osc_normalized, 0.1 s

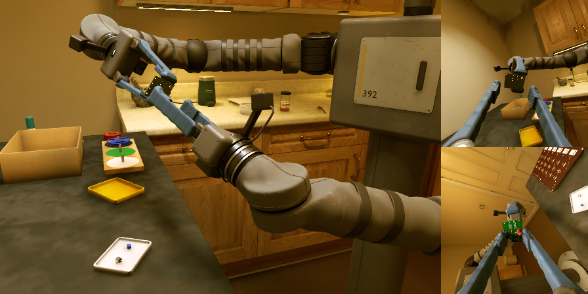R 590 -234 262, 0 93 -36, 42 -32 -85, 33. L 602 -176 241, -1 -93 36, -91 -14 -40, 60. Camera 940 292 345, -66 -69 -30, -72 69 1

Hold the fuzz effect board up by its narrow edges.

[0.000, 0.000, 0.000, 0.000, 0.000, 0.000, 0.59, 0.004, -0.001, 0.001, 0.000, 0.000, 0.000, 0.03]
